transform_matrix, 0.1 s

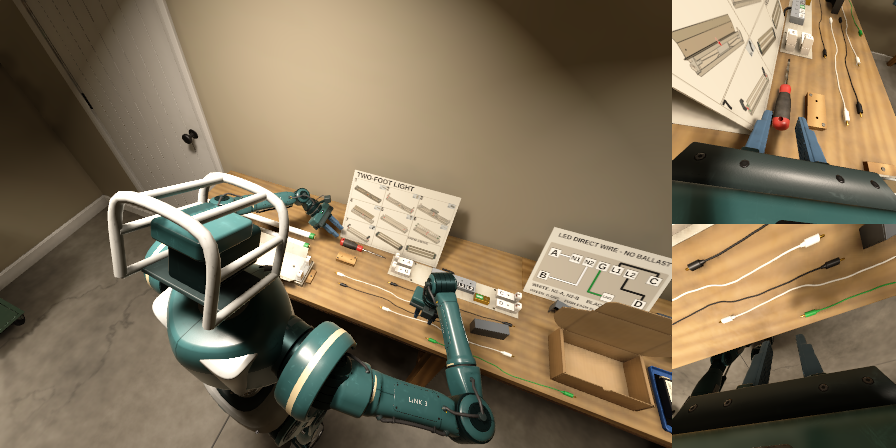R 423 -331 131, 0 0 -100, 13 -99 0, 34. L 584 119 78, 17 -77 -62, -98 -21 0, 34. Base. Camera -74 -336 1050, 53 38 -76, 59 -81 1
right matrix: 0.992 0.126 -0.004 0.423 0.126 -0.992 0.002 -0.331 -0.003 -0.002 -1.000 0.131; gripper: 0.034
left matrix: 0.124 -0.978 0.165 0.584 -0.605 -0.207 -0.769 0.119 0.786 -0.004 -0.618 0.078; gripper: 0.034
base: 0.000 0.000 0.000

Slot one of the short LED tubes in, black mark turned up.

right matrix: 0.958 0.288 -0.001 0.438 0.288 -0.957 0.010 -0.316 0.002 -0.010 -1.000 0.130
left matrix: 0.110 -0.987 0.118 0.578 -0.730 -0.160 -0.665 0.162 0.675 -0.013 -0.738 0.086
